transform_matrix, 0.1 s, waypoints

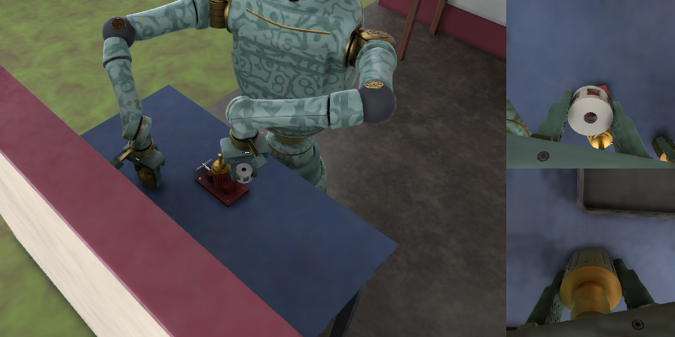R 514 -241 24, -1 0 -100, -7 -100 0, 55. L 474 64 172, 0 -1 -100, 66 -76 1, 44. Base. Camera 1171 455 1099, -59 -31 -75, -47 88 1
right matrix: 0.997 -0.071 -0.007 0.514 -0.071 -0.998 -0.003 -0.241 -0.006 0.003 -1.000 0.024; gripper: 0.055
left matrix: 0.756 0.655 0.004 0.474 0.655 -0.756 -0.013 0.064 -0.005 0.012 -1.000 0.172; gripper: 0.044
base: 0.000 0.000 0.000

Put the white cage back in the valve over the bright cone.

right matrix: 0.998 -0.070 -0.003 0.514 -0.070 -0.997 -0.007 -0.241 -0.003 0.007 -1.000 0.024; gripper: 0.049
left matrix: 0.760 0.650 0.000 0.453 0.650 -0.760 -0.012 0.018 -0.007 0.009 -1.000 0.187; gripper: 0.042
